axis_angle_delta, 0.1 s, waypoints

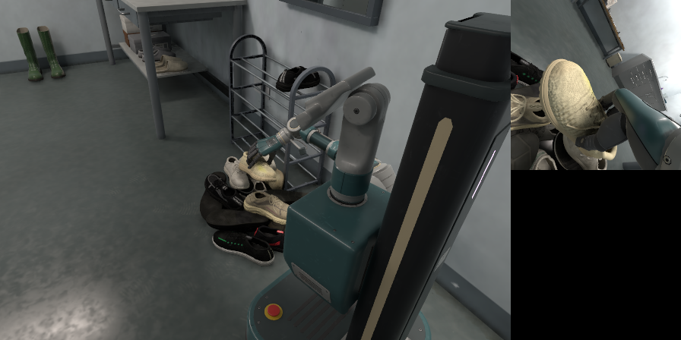R 639 -317 264, 39 14 -91, 19 95 23, 64, tips 27 6 126, 22 89 129, 3 81 127, -13 73 123, -27 69 109. Base. Camera -218 517 1057, 60 -57 -57, -68 -73 2

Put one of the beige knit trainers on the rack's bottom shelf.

position: -0.7 0.7 3.0; rotation: -0.06 0.81 -0.58 11.5; gripper: 4.9; thumb: -0.4 4.3 -0.8; index: 0.0 -1.6 0.1; middle: 0.0 -1.0 -0.2; ring: 0.1 -1.3 -0.3; little: 0.0 0.0 0.0
base: 0.0 0.0 0.0
